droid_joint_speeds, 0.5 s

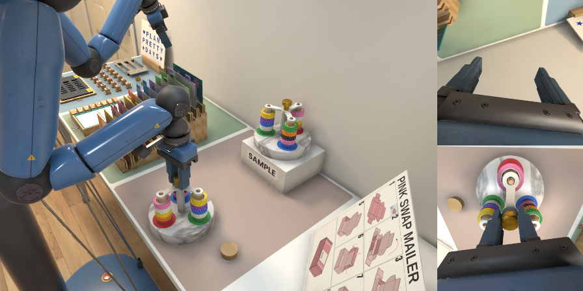R joints 5 -26 136 0 -110 -16, 262 -233 1005, 0 0 -100, -19 98 0, 28. L joints 15 20 115 0 -108 -40, 574 349 1166, 44 11 -89, 36 89 29, 94. Torso joints 832. Base. Camera -50 -795 1573, 50 64 -58, 79 -61 1

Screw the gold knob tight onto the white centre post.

[0.01, 0.00, 0.00, 0.00, 0.00, 2.07, 0.78, 0.00, 0.00, 0.00, 0.00, 0.00, 0.00, 0.00, 0.000, 0.000, 0.000, 0.000]
